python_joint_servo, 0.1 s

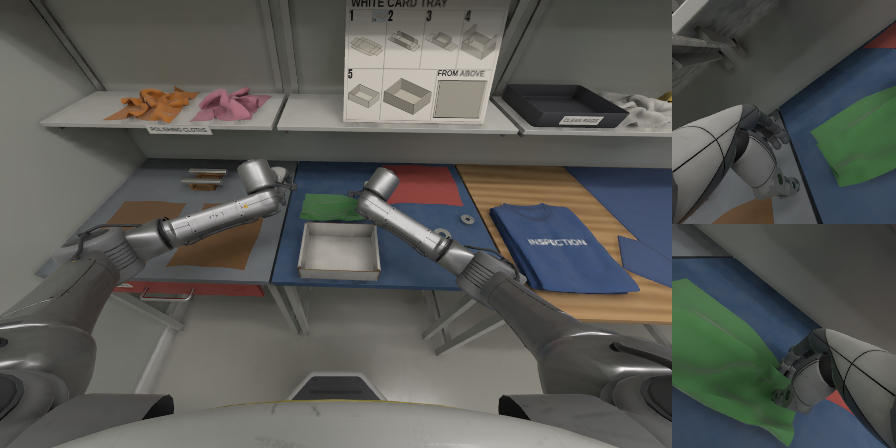R joints 41 23 -46 86 14 -74 56, 731 -117 17, 2 0 -100, 100 -3 2, 18, tips 16 33 134, 24 66 135, 6 66 135, -11 62 131. L joints 47 45 -59 102 21 -67 68, 722 178 86, 14 -1 -99, -99 3 -14, 54, tips 13 -16 134, 24 -86 135, 6 -86 135, -12 -86 132. Torso joints 716. Base. Head 0 50. Camera 133 1 630, 64 0 -77, 0 -100 0
right.servo_j([0.712, 0.408, -0.807, 1.506, 0.249, -1.295, 0.976])
right.gripper.move(0.018)
right.move_thumb(0.016, 0.033, 0.134)
right.move_index(0.024, 0.066, 0.135)
right.move_middle(0.006, 0.066, 0.135)
right.move_ring(-0.011, 0.062, 0.131)
left.servo_j([0.813, 0.778, -1.029, 1.784, 0.366, -1.165, 1.191])
left.gripper.move(0.054)
left.move_thumb(0.013, -0.016, 0.134)
left.move_index(0.024, -0.086, 0.135)
left.move_middle(0.006, -0.086, 0.135)
left.move_ring(-0.012, -0.086, 0.132)
torso.move(0.716)
base.move(0.000, 0.000, 0.000)
head.move(0.001, 0.873)

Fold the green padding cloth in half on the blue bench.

right.servo_j([0.728, 0.397, -0.809, 1.457, 0.245, -1.260, 0.971])
right.gripper.move(0.017)
right.move_thumb(0.016, 0.032, 0.135)
right.move_index(0.024, 0.066, 0.136)
right.move_ring(-0.011, 0.060, 0.131)
left.servo_j([0.814, 0.776, -1.029, 1.780, 0.368, -1.163, 1.189])
left.move_index(0.025, -0.087, 0.135)
head.move(0.002, 0.873)
